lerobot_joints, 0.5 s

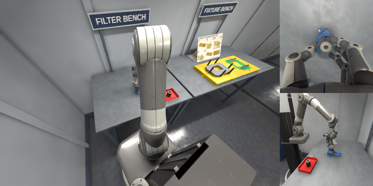R joints 22 19 -5 106 -15 64 -167, 514 -227 969, 0 0 -100, -52 86 0, 50, tips 0 -38 175, 30 19 178, 0 35 178, -30 19 178. Torso joints 705. Camera 3 114 1569, 53 -35 -77, -56 -83 0
{"j1.pos": 22.1, "j2.pos": 19.4, "j3.pos": -5.4, "j4.pos": 106.3, "j5.pos": -15.0, "j6.pos": 63.9, "j7.pos": -167.0, "grip.pos": 33, "thumb_x.pos": 0.0, "thumb_y.pos": -38.0, "thumb_z.pos": 175.0, "index_x.pos": 30.3, "index_y.pos": 19.5, "index_z.pos": 178.0, "middle_x.pos": 0.0, "middle_y.pos": 35.4, "middle_z.pos": 177.8, "ring_x.pos": -30.3, "ring_y.pos": 19.0, "ring_z.pos": 177.7, "t1.pos": 705.0}

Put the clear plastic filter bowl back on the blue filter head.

{"j1.pos": 22.3, "j2.pos": 20.7, "j3.pos": -5.1, "j4.pos": 107.5, "j5.pos": -13.8, "j6.pos": 60.6, "j7.pos": -166.1, "grip.pos": 23, "thumb_x.pos": 0.0, "thumb_y.pos": -8.5, "thumb_z.pos": 165.3, "index_x.pos": 30.3, "index_y.pos": 2.0, "index_z.pos": 171.8, "middle_x.pos": 0.0, "middle_y.pos": 17.6, "middle_z.pos": 173.7, "ring_x.pos": -30.3, "ring_y.pos": 2.5, "ring_z.pos": 171.7, "t1.pos": 705.0}
